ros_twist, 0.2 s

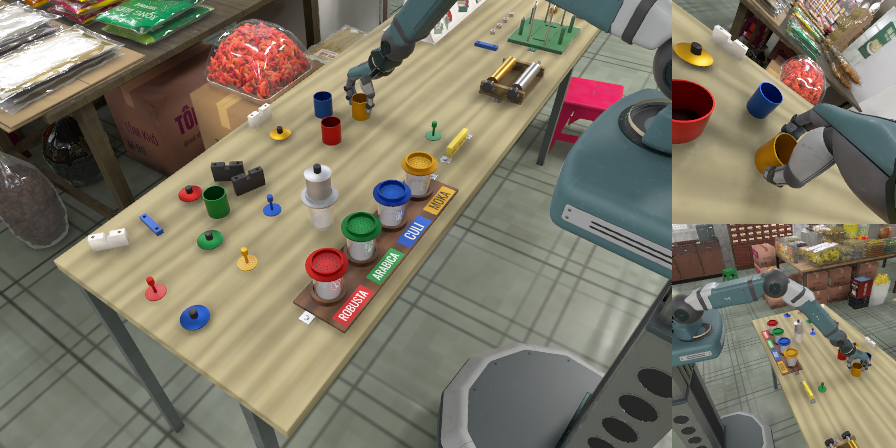R 743 -131 38, 1 0 -100, 98 -21 1, 43, tips 15 18 124, 24 75 125, 6 76 125. Base. Camera -3 754 775, 49 -50 -71, -75 -66 -5

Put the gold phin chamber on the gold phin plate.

twist: {linear: {x: -0.002, y: 0.001, z: 0.003}, angular: {x: 0.00, y: 0.00, z: 0.00}}
gripper: {position: 0.028}
thumb: {thumb_x: 0.000, thumb_y: 0.000, thumb_z: 0.000}
index: {index_x: 0.001, index_y: -0.008, index_z: 0.001}
middle: {middle_x: 0.000, middle_y: -0.005, middle_z: -0.001}
cmd_vel: {linear: {x: 0.000, y: 0.000}, angular: {z: 0.00}}
